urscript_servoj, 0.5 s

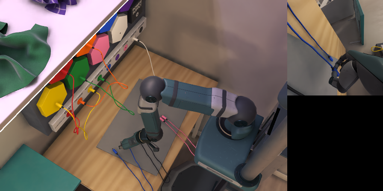R joints -21 73 117 -56 -44, 489 154 57, 41 -29 -86, 57 82 0, 0, tips 17 35 105, 20 57 108, 6 44 66. Torso joints 836. Base. Camera 95 682 1493, 27 -48 -83, -86 -51 1
servoj([-0.3715, 1.2789, 2.0371, -0.9795, -0.7708])
rq_move(254)
set_thumb([0.017, 0.035, 0.105])
set_index([0.020, 0.057, 0.108])
set_middle([0.006, 0.044, 0.066])
set_torso([0.836])
set_base([0.000, 0.000, 0.0000])

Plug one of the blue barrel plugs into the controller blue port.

servoj([-0.2585, 0.9324, 2.2852, -0.7531, -1.1190])
set_thumb([0.020, 0.051, 0.097])
set_index([0.022, 0.041, 0.097])
set_middle([0.006, 0.044, 0.064])
set_base([0.000, 0.000, -0.0002])
